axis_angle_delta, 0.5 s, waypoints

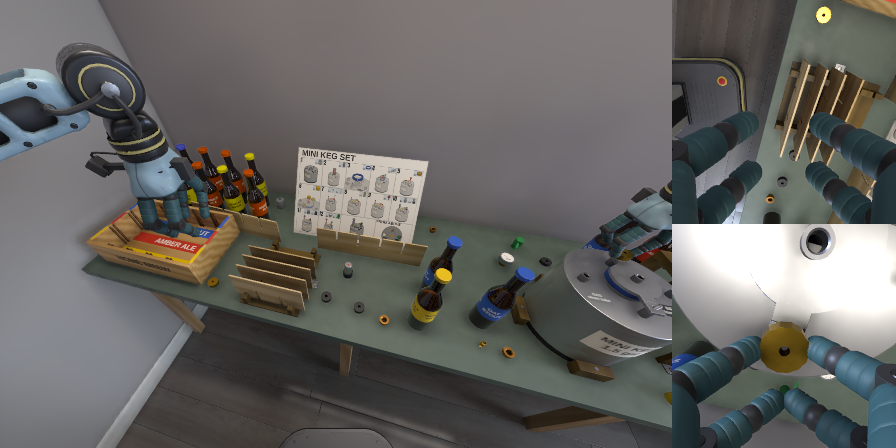R 476 -636 955, 0 1 -100, -4 100 1, 23, tips 19 -19 131, 19 20 131, -19 7 127, -19 -7 126. L 438 262 1072, 0 0 -100, 100 0 0, 30, tips 18 23 131, 19 -23 131, -19 -23 131, -19 23 131. Base. Head 0 45. Camera 134 -1 1370, 71 0 -71, 0 -100 0

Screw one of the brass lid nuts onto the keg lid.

right position: -1.1 -1.8 0.0; rotation: 0.00 0.01 -1.00 71.1; gripper: 0.8; thumb: 0.0 1.0 -0.3; index: 0.0 -1.6 -0.6; middle: 0.0 -0.2 -0.1; ring: 0.0 0.2 -0.1
left position: 0.0 0.1 0.0; rotation: -0.58 0.81 -0.06 0.3; gripper: 3.1; thumb: 0.0 0.0 0.0; index: 0.0 0.1 0.0; middle: 0.0 0.0 0.0; ring: 0.0 0.1 0.0
base: 0.0 0.0 0.0
